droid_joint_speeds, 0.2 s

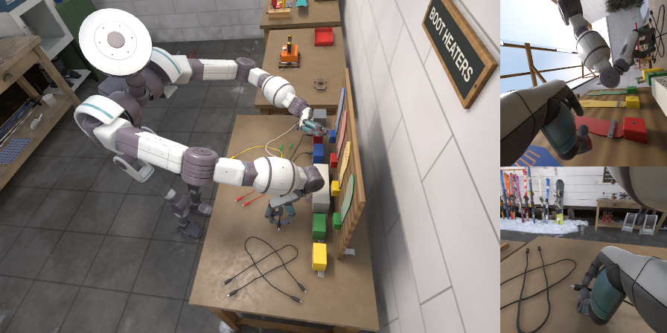R joints 117 8 -127 47 -70 110 34, 811 -203 46, 8 -49 -87, -99 -16 0, 0, tips 25 42 133, 28 68 135, 9 55 79. L joints 80 51 -62 89 23 27 -11, 902 173 255, 93 -36 -7, 26 78 -57, 11, tips 24 -36 133, 26 -80 136, 9 -54 93. Torso joints 445. Base. Camera 1019 -695 1127, -32 54 -78, 92 38 -11

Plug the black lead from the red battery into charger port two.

[0.24, -0.02, 0.09, 0.38, 0.00, 0.03, 0.12, 1.00, 0.000, 0.000, 0.000, 0.000, 0.000, 0.000, 0.000, 0.000, 0.000, 0.00, 0.00, 0.00, 0.01, 0.00, 0.00, 0.00, 0.91, 0.000, 0.000, 0.000, 0.000, 0.000, 0.000, 0.000, 0.000, 0.000, 0.000, 0.000, 0.000, 0.00]
